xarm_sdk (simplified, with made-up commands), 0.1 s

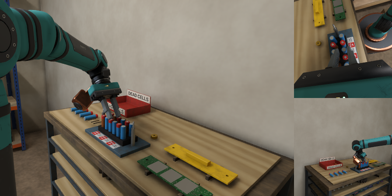R 528 -62 111, -39 -49 -78, -78 62 0, 25. Base. Camera -169 -297 377, 95 16 -26, 18 -98 5
arm.set_servo_cartesian([527.7, -61.5, 111.3, 179.9, -38.6, -128.3])
arm.set_gripper_position(191)
base.move(0.0, 0.0, 0.0)

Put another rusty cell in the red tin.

arm.set_servo_cartesian([554.5, -64.9, 127.8, 180.2, -34.4, -128.4])
base.move(0.0, 0.1, 0.0)
